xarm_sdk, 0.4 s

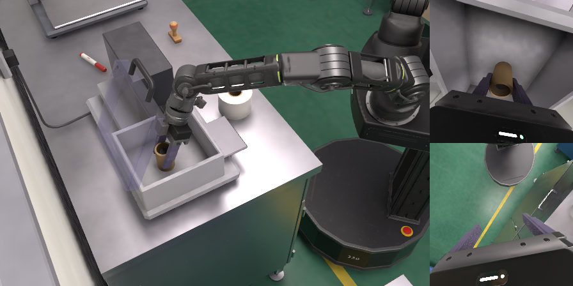R 434 -197 218, 0 0 -100, 0 100 0, 110. L 663 535 100, 27 27 -93, -71 70 0, 49. Camera 283 1223 1133, 19 -59 -79, -96 -28 -2
right.set_servo_cartesian([433.8, -197.5, 217.7, -179.9, -0.1, -180.0])
right.set_gripper_position(850)
left.set_servo_cartesian([662.9, 534.9, 99.9, -179.9, 22.1, -134.8])
left.set_gripper_position(378)

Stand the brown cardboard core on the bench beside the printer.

right.set_servo_cartesian([434.0, -197.3, 217.7, -180.0, 0.0, -180.0])
left.set_servo_cartesian([663.0, 535.0, 112.4, -180.0, 22.1, -134.8])
left.set_gripper_position(302)
